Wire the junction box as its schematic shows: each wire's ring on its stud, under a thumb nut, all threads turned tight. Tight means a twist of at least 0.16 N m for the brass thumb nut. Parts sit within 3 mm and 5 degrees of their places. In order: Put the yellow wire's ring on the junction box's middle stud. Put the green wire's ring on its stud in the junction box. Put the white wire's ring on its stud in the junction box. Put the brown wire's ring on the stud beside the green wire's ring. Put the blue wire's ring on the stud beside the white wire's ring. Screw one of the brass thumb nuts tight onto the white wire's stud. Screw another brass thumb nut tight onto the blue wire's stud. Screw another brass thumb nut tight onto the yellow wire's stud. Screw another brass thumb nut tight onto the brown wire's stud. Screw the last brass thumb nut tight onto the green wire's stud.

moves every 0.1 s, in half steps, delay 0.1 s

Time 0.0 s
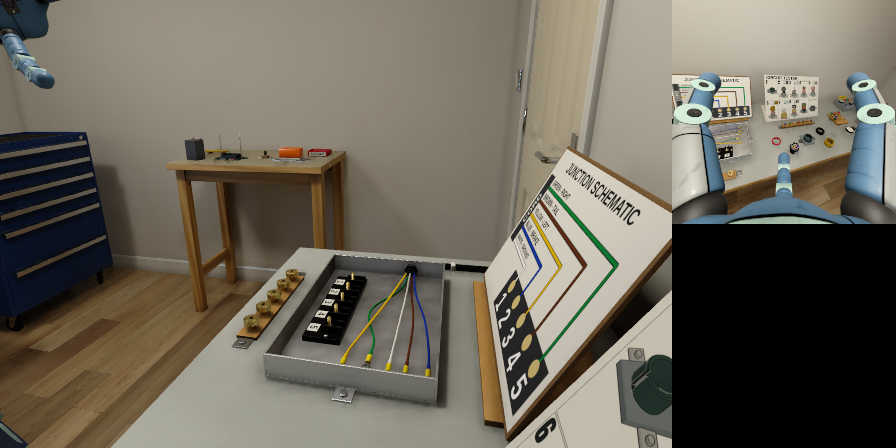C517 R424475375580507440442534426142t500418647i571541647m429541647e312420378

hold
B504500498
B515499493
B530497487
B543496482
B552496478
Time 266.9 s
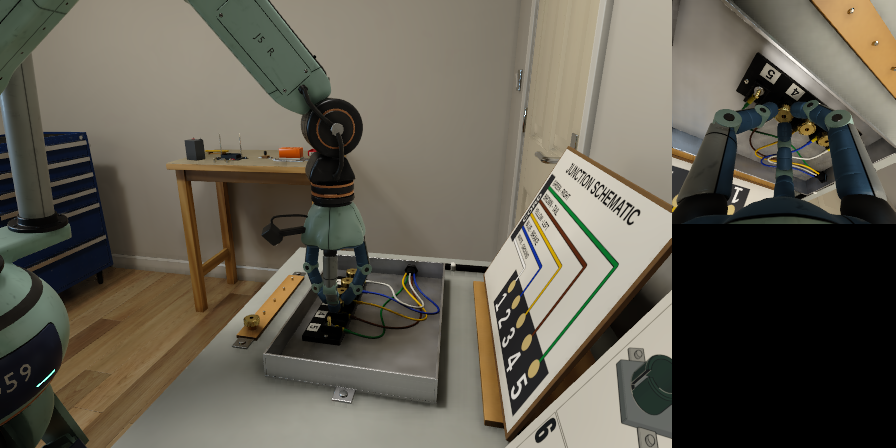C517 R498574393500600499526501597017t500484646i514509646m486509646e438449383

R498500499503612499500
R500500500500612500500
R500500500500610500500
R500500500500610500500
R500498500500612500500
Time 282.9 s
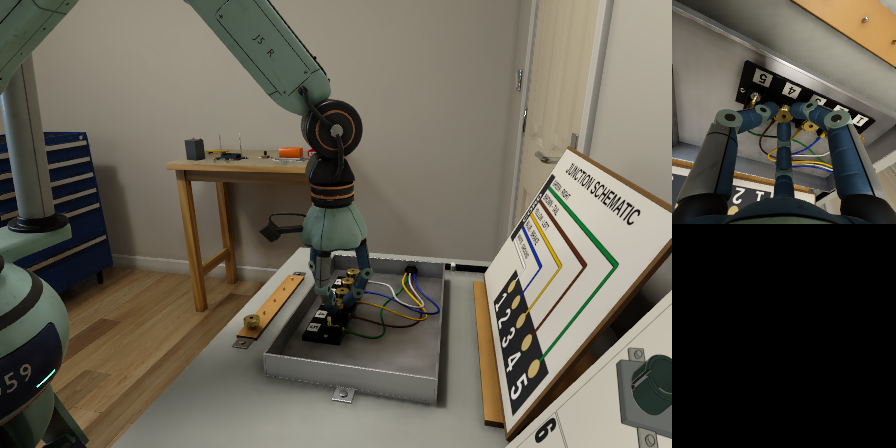C517 R498575393500600500546500589017t500484647i513509646m486508647e438450383

R498500499500610500500m512490493
R498500499500612500500
R500500500500612500500
R500500500502612501500
R498500499500614500500
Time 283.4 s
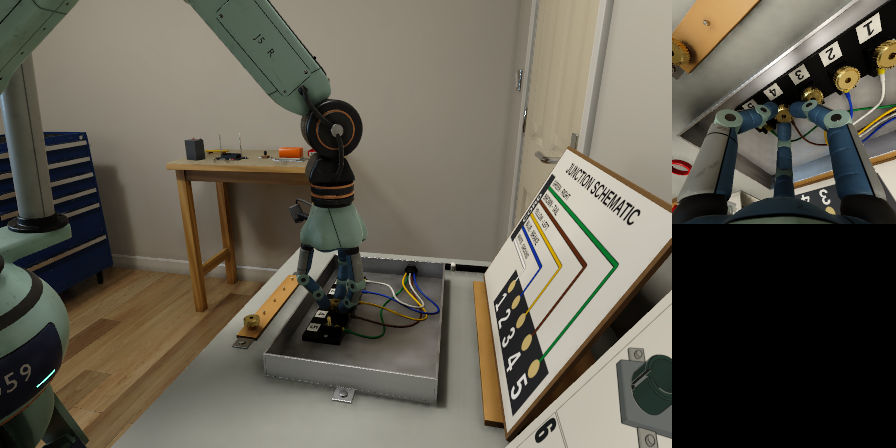C517 R498575393500600500600500507017t500484647i514508646m486509647e438450383

R498500499500612500500
R499500502500610500500
R499500502500612500500
R499500502501612498500
R500500500501610498500
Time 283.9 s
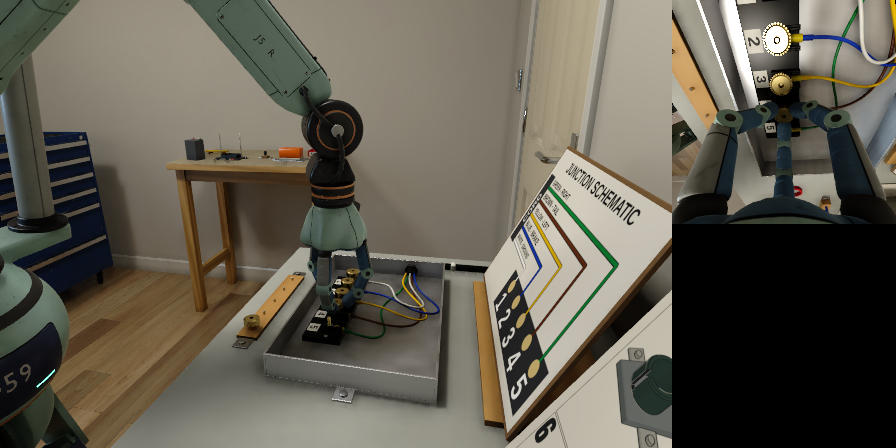C517 R498575393499600500555500417017t500484647i514509646m486509647e438450383

R500500500500614500500
R500500500500612500500
R500500500500610500500
R500500500500610500500
R500500500500610500500
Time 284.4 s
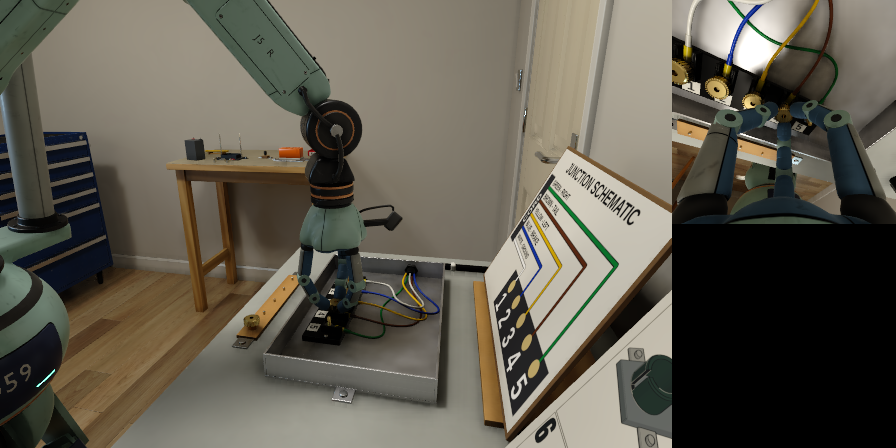C517 R497575393500600500456499410017t500484647i514508646m486508647e438450383

R500500500501604498500
R500500500501564498500
R500500500500524500500
hold
hold
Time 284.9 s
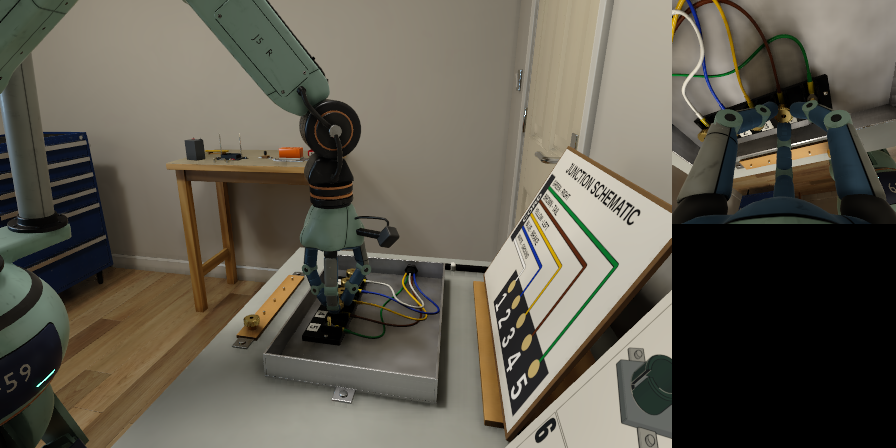C517 R497575393500600500408500460017t500484647i514508646m486508647e438449383

Rt500508497i492494496m509492495
Rt500503499i497498499m503497499
Rt500499500i501501500m499501500
Rt500497500i503502500m497502500
R500500500
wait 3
R500500500500492500500t500500499
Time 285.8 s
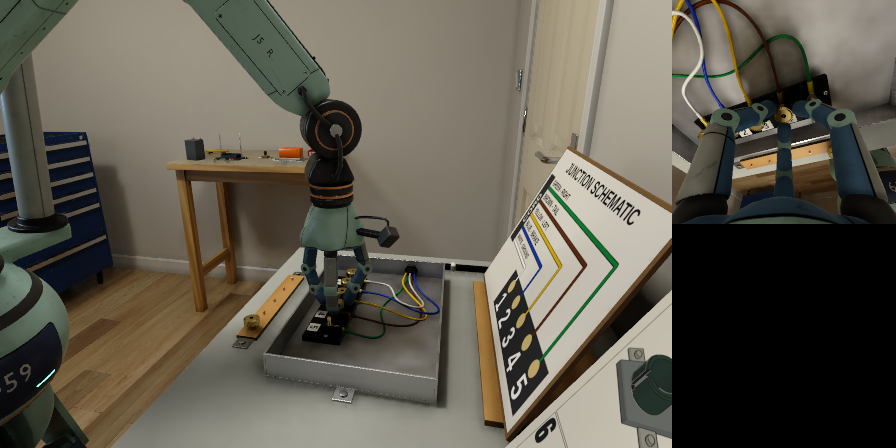C517 R497575393500600500408500460024t500480647i517510647m483510647e438449383

R500494500500454500500
R500490500500414500500
R500492500500392500500
R500498500500388500500
R500500500500390500500
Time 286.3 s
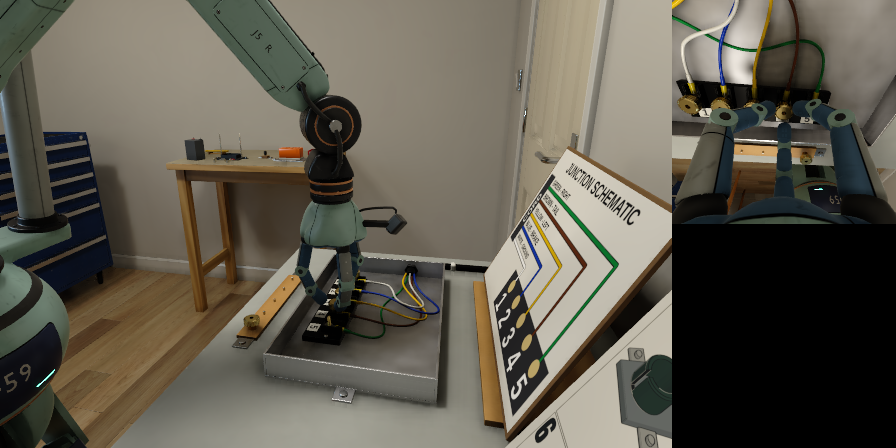C517 R497573393500600500442500418024t500480646i517510647m483510647e437449383

R500500500500390500500
R500500500500390500500
R500500500500390500500
R500500500500388500500
R500500500500388500500
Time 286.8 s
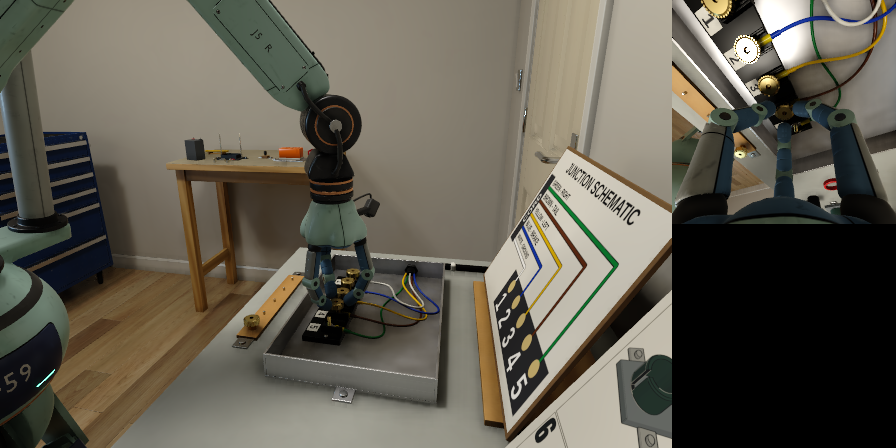C517 R497573393500600500540500408024t500480646i517510647m483510647e437449383

R500500500498388499500
R500500500498390499500
R500500500500388500500
R500502500500388500500
R500506500500390500500
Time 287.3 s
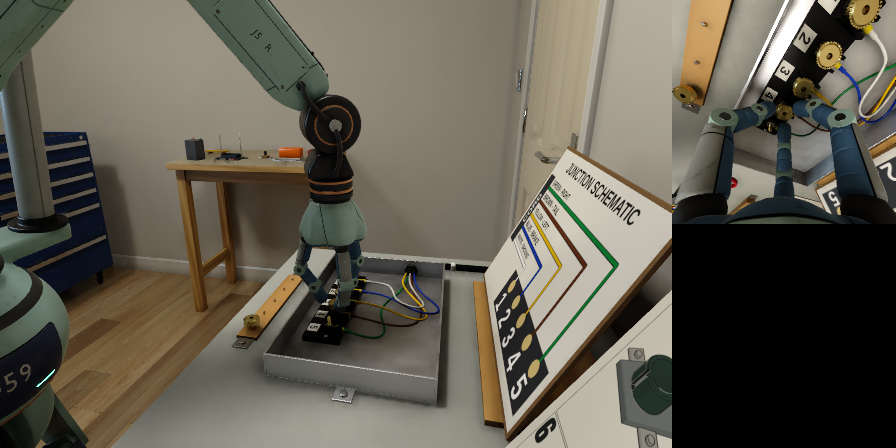C517 R497573393500600500599500487024t500480646i517510647m483510647e437449383

R500510500500396500500
R502508501500436500500
R500504500500478500500i501500500
hold
R500500500i502500501
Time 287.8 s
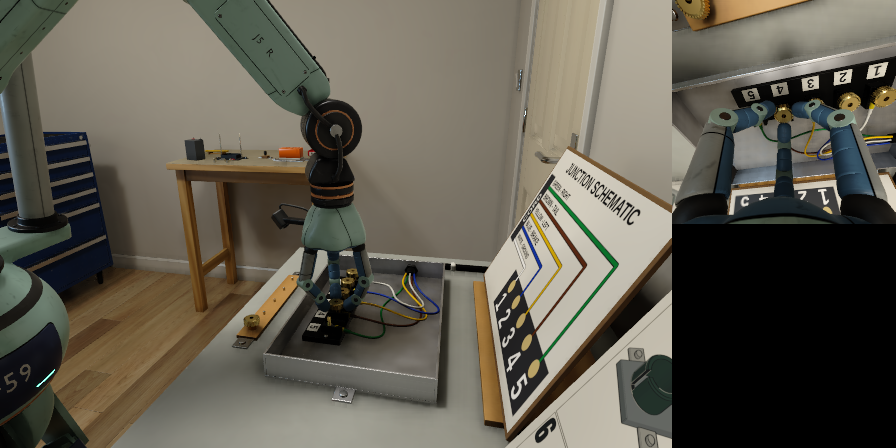C517 R497575393500600501584500554023t500480646i516510646m483510647e438449383

Rt500505500m505496499
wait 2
Rt500502499i497498499m503498498
Rt500506497i491495496m509495495
Rt500510494i486492492m514492491
R500500500500506500500t500511494i486492492m515491491
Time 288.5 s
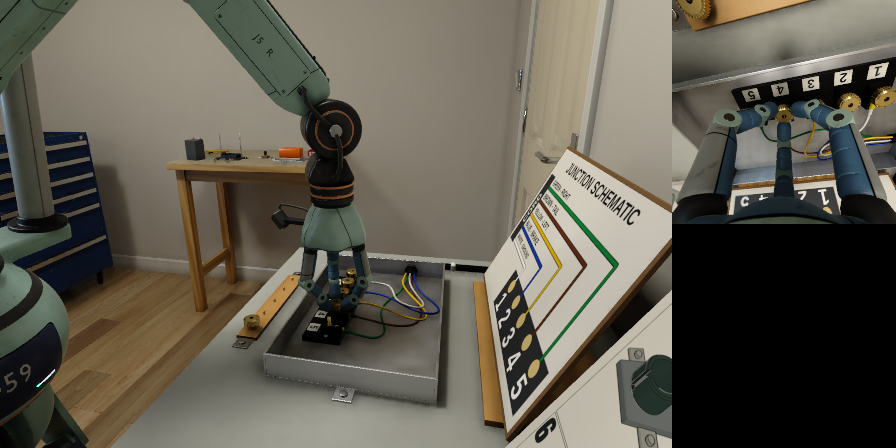C517 R498575393500600500584500554018t500484646i515509646m486509647e438449383

R500500500500540500500t500507497i492495496m510494495
R500500500500578500500t500507497
R500500500500596500500
R500500500500596500500i491497496m509493495
R499500502500598500500
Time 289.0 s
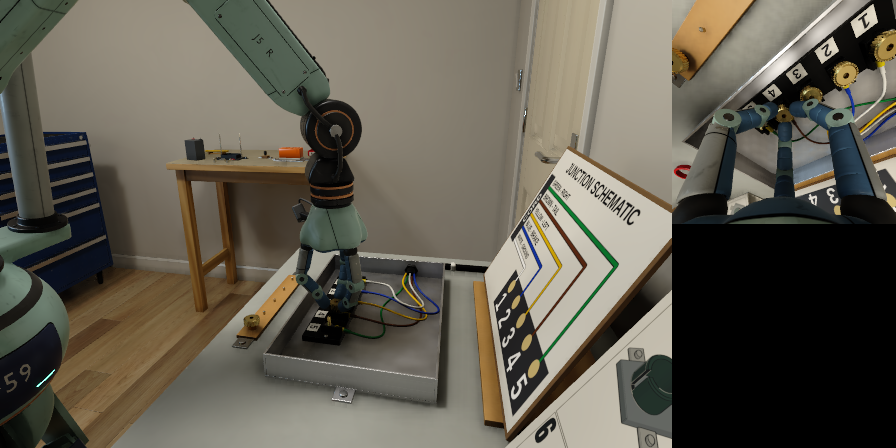C517 R498575393500600500600500500017t500484646i515507645m487509646e438449383

R499500502500598500500t500508496i490496495m509492494
R500500500500600500500t500509496i489495495m511491494
R500500500502600501500t500510495i487494494m513490493
R500500500502598501500t500511495i487494493m513490492
R500500500500592500500
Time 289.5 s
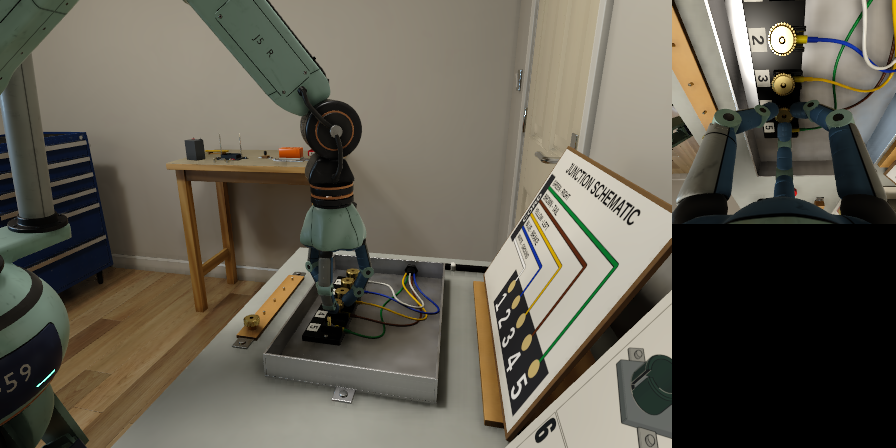C517 R498575393500600500561500420017t500484646i515509645m487509646e438450383

R499500502500558500500
hold
Rt500509495i489494494m511490493
Rt500508496i490495495m509491494
Rt500505497i494497497m506494496
Rt500502499i498499499m502498499
R500498500t500499500i501500500m499500500
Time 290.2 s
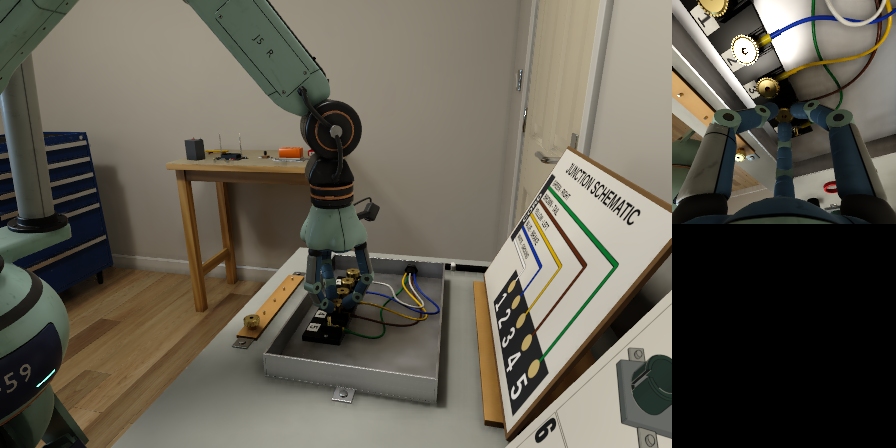C517 R497575393500600500530500405018t500484646i515509645m486509646e438450383

R500494500t500498500i501501500m499501500
R500488500
R503484499500492500500
R506486496499480497500i499500500m499500500
R515492491496452494500t500499501i500500501m498500500
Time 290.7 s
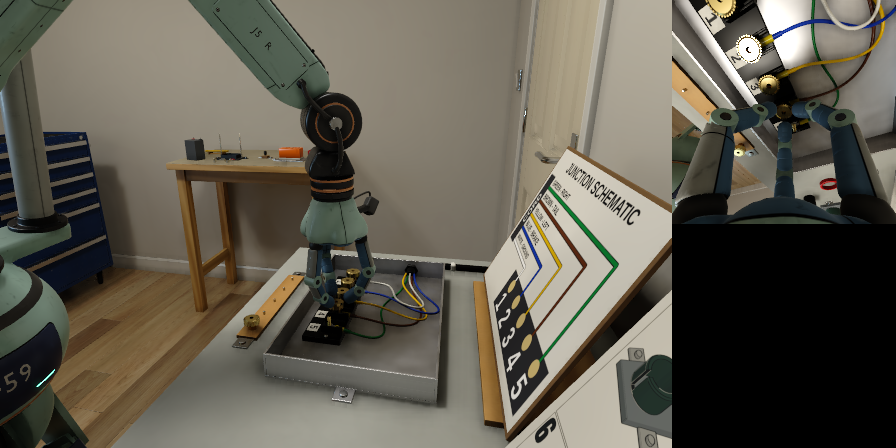C517 R498572393500600500534500406021t500482646i516510646m485510646e437448383

R522496487494424493500i501500501
R524498488494420493500t500499501
R522500489494428493500t500499500i501500500m499500500
R520500489493432495500
R520500489491434494500
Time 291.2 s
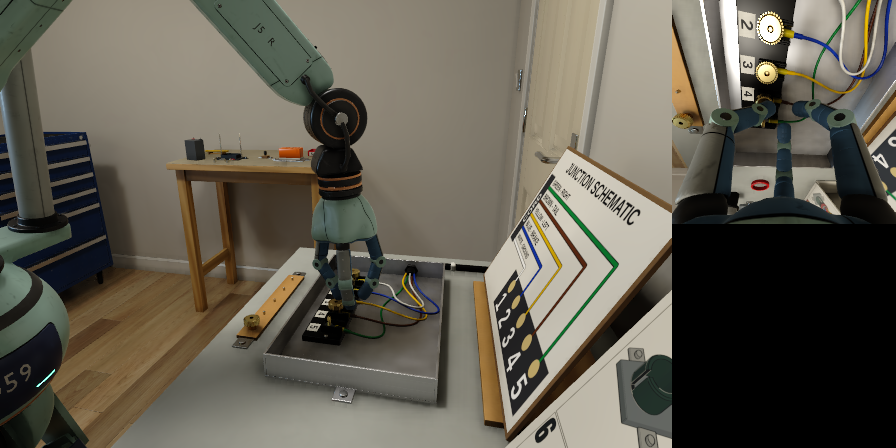C517 R503571390507600498583493445023t500480647i517510646m483510646e437448382

R524504488490426494500
R522508487489424495500
R516514492493446497500
R508520497496472498500
R503522499498490499500
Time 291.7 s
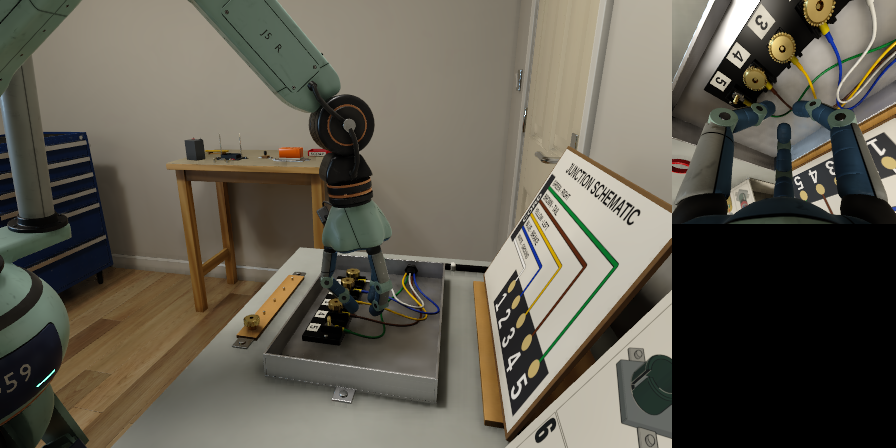C517 R509574387512599496599488500024t500480646i517510646m483510646e439450381

R500522500
R501514503
R502506505
R503502508
R503500510
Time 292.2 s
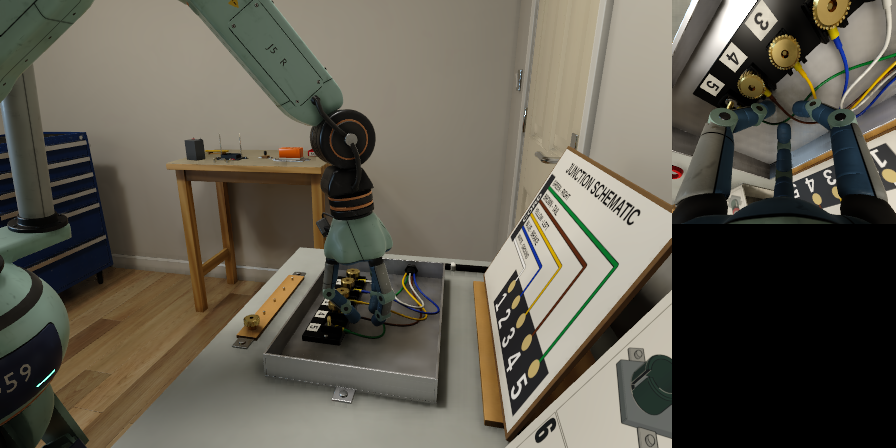C517 R509578388513599496599487503024t500480646i517510646m483510646e441453382

R503500510
hold
hold
R500500500
R499496497
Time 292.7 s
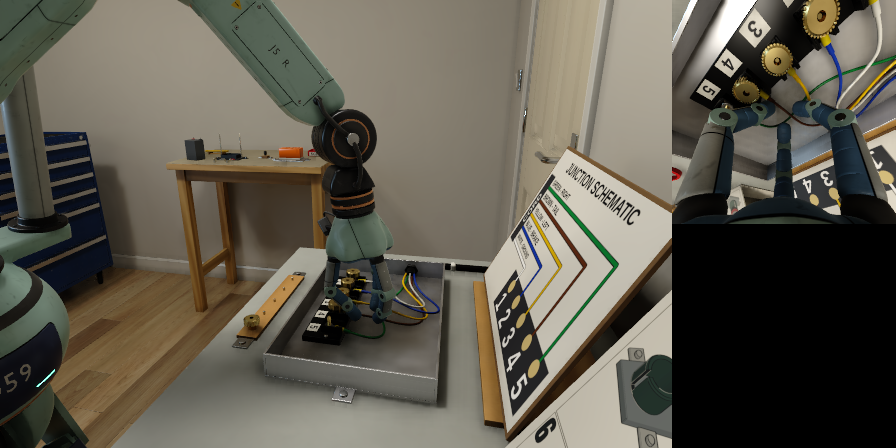C517 R510578389513599496599487503024t500480646i517510646m483510646e441453383

R498490495
R497480492
R498474495
R499482497
hold
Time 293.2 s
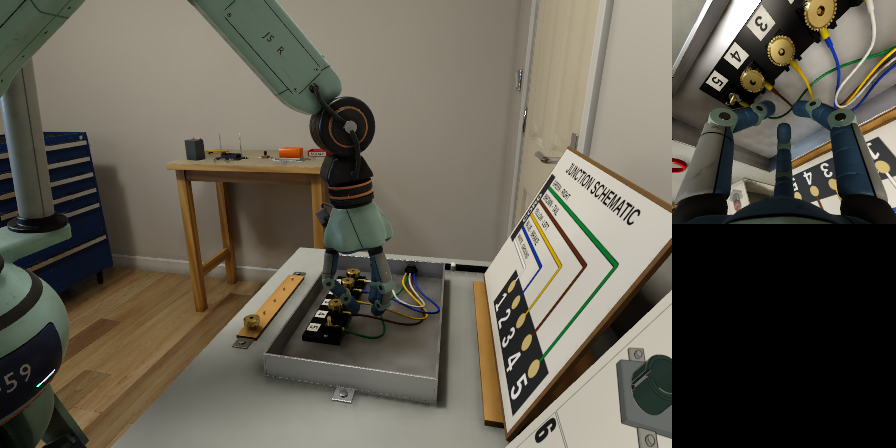C517 R509573388513599496599487503024t500480646i517510646m483510646e439451382

hold
R500496500
R495492502502502501500
R479492509502506505500
R464494515504510512500
R455496521507510516500
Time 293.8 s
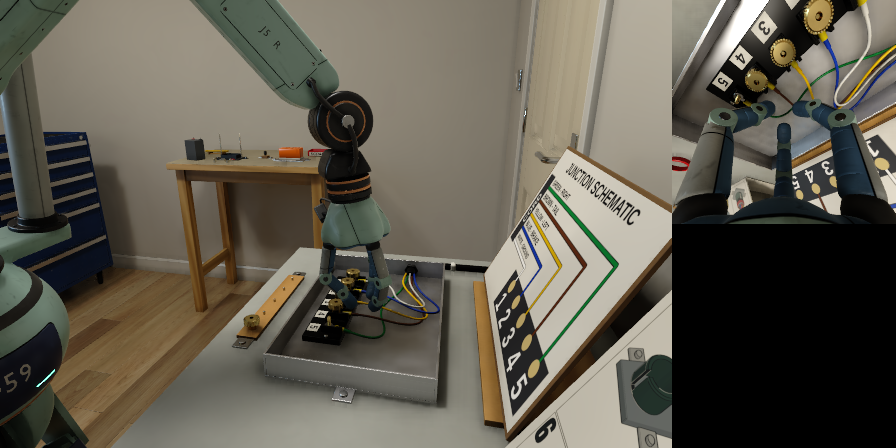C517 R507572389511599497599489501024t500480646i517510646m483510646e438450382

R455500521507510516500
R468504515504508512500
R482506508
R495510502501502503500
R500514500
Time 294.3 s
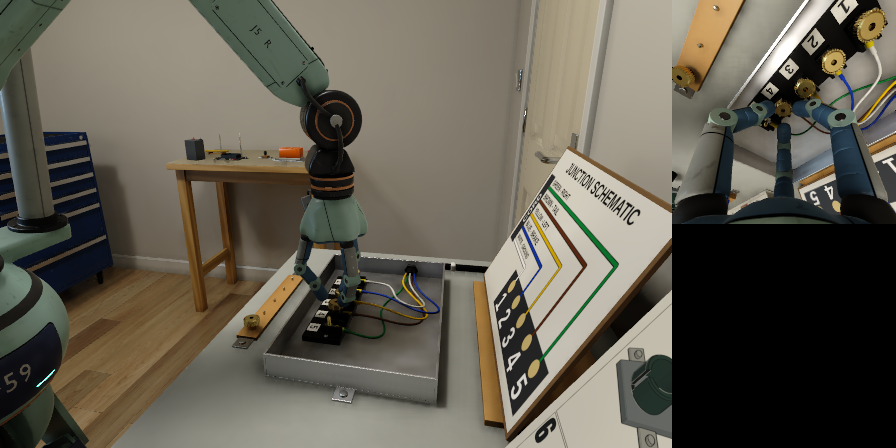C517 R498572393500600500600500493024t500480646i517510646m483510646e436448383

R500514500
R500510500t500505500i496498500m504498500
R501504498
R502502494500506500500t500505500i497497500m504498500
R502500496500536500500t500502499i497498499m503498499
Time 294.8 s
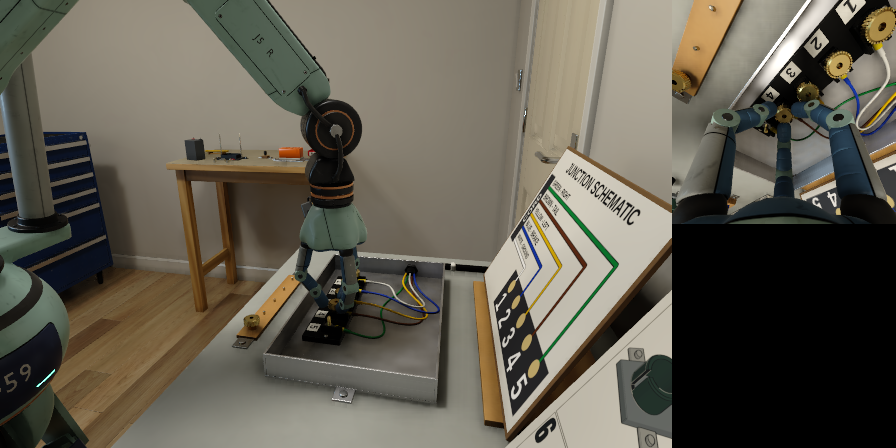C517 R497575393500600500600500492020t500482647i515509647m484509647e438450383

R499500497500570500500t500508496i489494494m509494495
R499500497500586500500t500514492i481491489m515491490
R499500497500588500500t500515492i479491488m516490490
R498500499500588500500m514490491
R498500499500588500500i478493488
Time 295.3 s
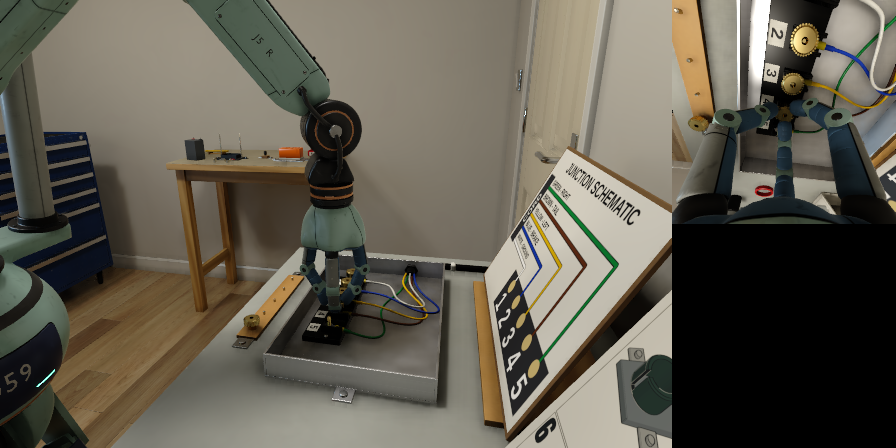C517 R497575393500600500578500438016t500484646i516506646m488508645e438449383

R498500499500588500500
R498500499500588500500i477494488
R498500499500588500500i478495488m513488491
R498500499500588500500
R497500501500588500500i477497488m512487491
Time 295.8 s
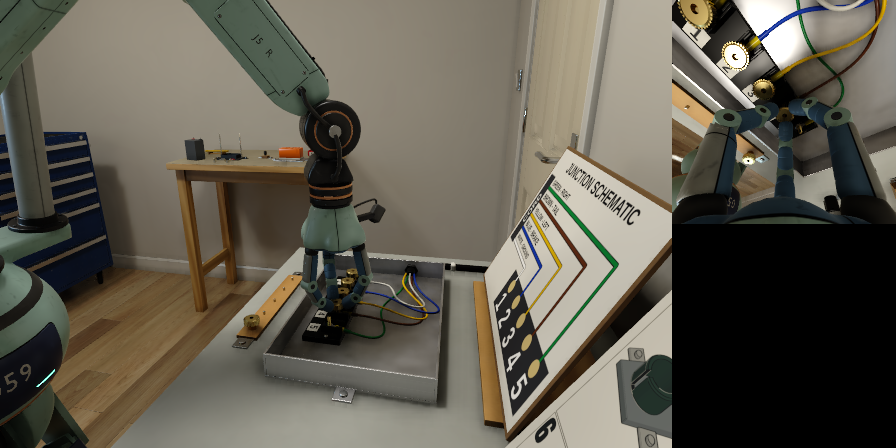C517 R497575393500600500508500400016t500484646i517505646m489509645e438449383

R497500501500590500500i476499489
R497500501502590501500t501513493i476500489m511485491
R497500501502582501500t501513493m509483491
R497500501500554500500i476500489m507481492
hold
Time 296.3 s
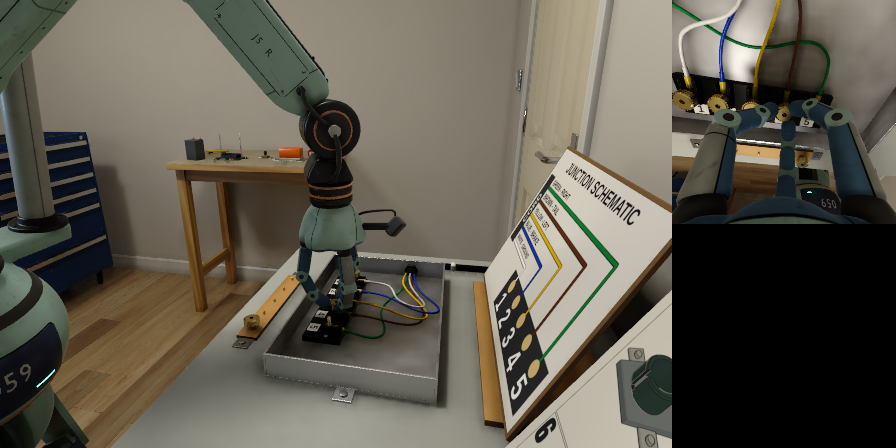C517 R497575393500600500439500420016t500484646i516506646m491512645e437449383

hold
Rt500507497i489492493m510494494
hold
Rt500504499i493494496m506496497
Rt500497501i500498500m498501501
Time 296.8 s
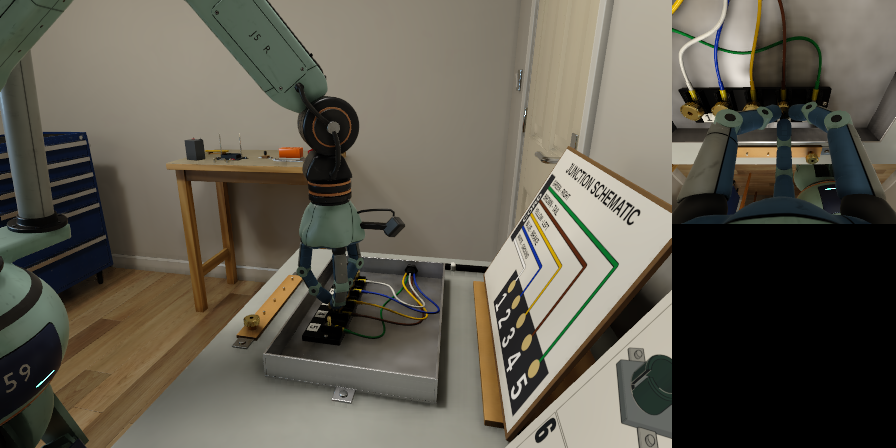C517 R497574393501600500427500431009t500488644i511508645m490506644e437449383

Rt500492503i506502502m493504503
Rt500491503i507502502m491504503
Rt500490503i508503502m491505503
Rt500489504i507503502m496502501
Rt500487505i502501501
Rt500491503
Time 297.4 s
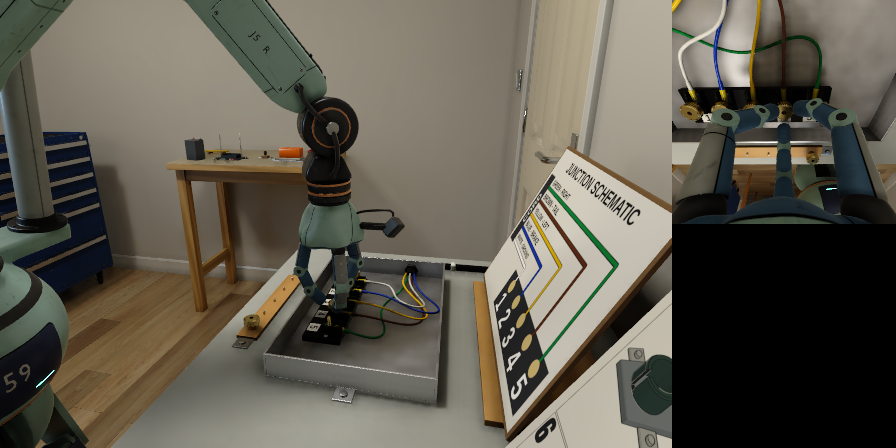C517 R497574393501600500427500432025t500481645i519511646m482511647e437449383

Rt500501500i498499500m501500500
Rt500503499
R500498500t500499499i503502500m496502500
R500494500
R500486500m496502500
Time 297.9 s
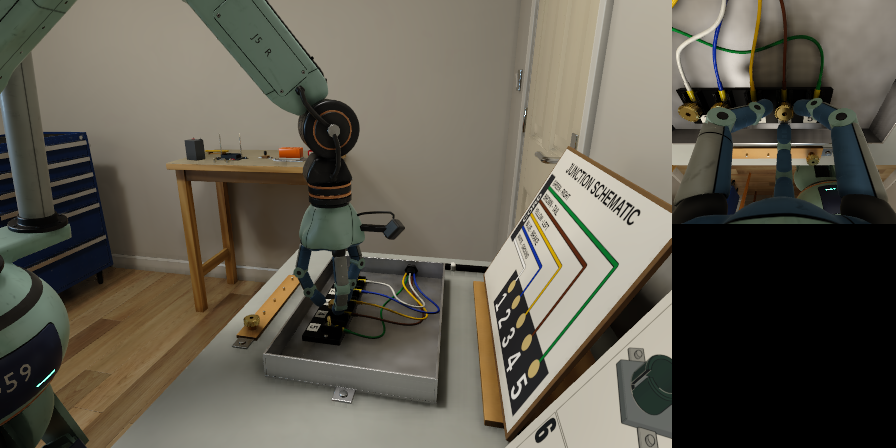C517 R497575393500600500427500431030t500476647i519511647m481511647e437449383

R496478500500492500500
R494472500500482500500t500496500i505503500m495503500
R486478498500466500500t500488500i511506500m489506500
R477488497499448502500
R470494494499426502500
